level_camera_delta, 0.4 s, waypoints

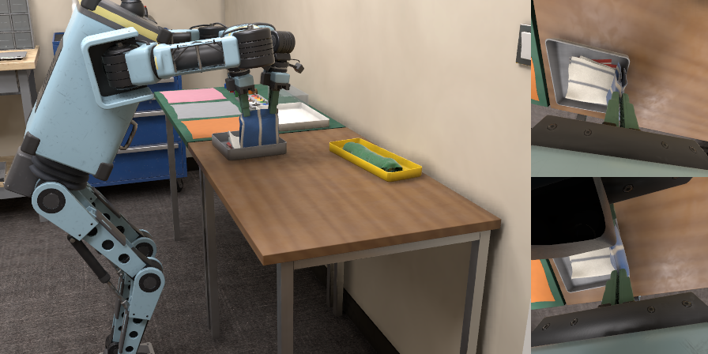R -67 452 1859, 12 99 5, 35 0 -94, 2. L 15 452 1891, -13 99 -5, 34 0 -94, 4. Base. Camera 1381, 0 34 94, 100 1 0

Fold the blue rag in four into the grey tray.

R494508512499501499499 L495510510500500500497 B500500500
